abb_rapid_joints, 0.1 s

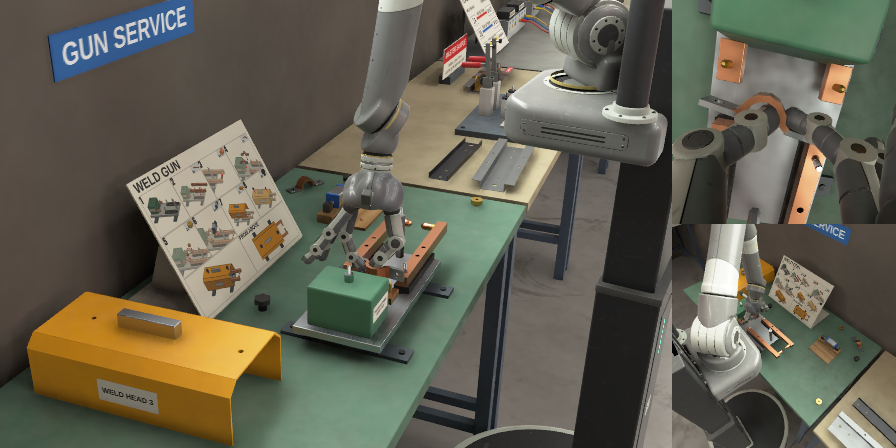R joints -43 45 -1 126 -87 -15 123, 342 338 113, -4 25 -97, 96 26 2, 0, tips 0 -14 175, 30 107 171, 0 9 177, -30 95 176. Torso joints 995. Base. Camera -301 1595 851, 45 -79 -42, -87 -49 0
MoveAbsJ [-43.4,45.3,-1.0,126.5,-86.7,-14.9,122.5], vmax, fine, tool0;
g_MoveTo 0.0;
Set_thumb [0.0,-14.2,175.0];
Set_index [30.3,106.9,171.1];
Set_middle [0.0,9.0,177.5];
Set_ring [-30.3,94.7,176.3];
Set_torso [994.9];
Set_base [0.0,0.0,0.0];

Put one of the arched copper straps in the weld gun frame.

MoveAbsJ [-43.4,45.3,-1.0,126.4,-87.1,-15.1,122.9], vmax, fine, tool0;
Set_thumb [0.0,0.7,167.8];
Set_index [30.3,108.4,170.7];
Set_middle [0.0,-14.4,164.6];
Set_ring [-30.3,94.6,176.4];
